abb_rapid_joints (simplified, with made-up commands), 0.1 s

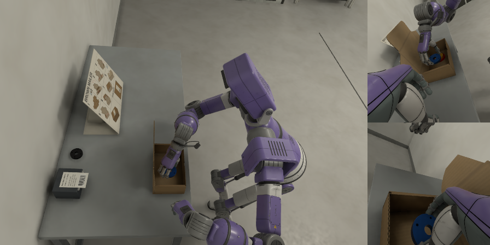R joints 76 15 -57 114 40 -85 20, 445 86 864, -1 0 -100, 60 80 0, 59, tips 15 6 125, 21 79 125, 4 81 125, -13 76 121. L joints 36 70 16 109 105 -91 -46, 401 349 964, 0 0 -100, -39 92 0, 41, tips 15 -19 124, 21 -75 125, 4 -75 125, -12 -76 121. Torso joints 375. Base. Camera 537 754 2054, -11 -63 -77, -99 4 11
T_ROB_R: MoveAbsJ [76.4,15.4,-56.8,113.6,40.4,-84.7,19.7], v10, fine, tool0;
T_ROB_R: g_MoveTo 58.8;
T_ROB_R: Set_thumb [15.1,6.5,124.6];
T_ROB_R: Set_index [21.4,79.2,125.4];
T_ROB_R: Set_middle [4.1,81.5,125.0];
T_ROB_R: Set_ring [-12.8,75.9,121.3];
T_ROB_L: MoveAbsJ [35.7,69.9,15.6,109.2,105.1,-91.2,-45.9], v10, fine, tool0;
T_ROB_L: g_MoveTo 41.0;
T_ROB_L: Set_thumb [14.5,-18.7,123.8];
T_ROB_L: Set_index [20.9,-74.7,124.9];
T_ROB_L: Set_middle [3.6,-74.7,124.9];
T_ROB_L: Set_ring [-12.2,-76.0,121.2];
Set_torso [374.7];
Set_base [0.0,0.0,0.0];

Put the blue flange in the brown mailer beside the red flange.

T_ROB_R: MoveAbsJ [72.4,16.5,-58.9,111.2,36.9,-79.2,17.9], v300, fine, tool0;
T_ROB_R: g_MoveTo 44.0;
T_ROB_R: Set_thumb [17.1,49.4,115.6];
T_ROB_R: Set_index [20.3,54.6,119.7];
T_ROB_R: Set_middle [4.5,65.7,121.1];
T_ROB_R: Set_ring [-11.6,71.1,120.6];
T_ROB_L: g_MoveTo 40.9;
T_ROB_L: Set_thumb [14.6,-19.2,123.9];
T_ROB_L: Set_index [20.9,-74.3,124.8];
T_ROB_L: Set_middle [3.6,-74.3,124.8];
T_ROB_L: Set_ring [-12.2,-75.2,121.2];
Set_base [-0.2,0.1,0.0];
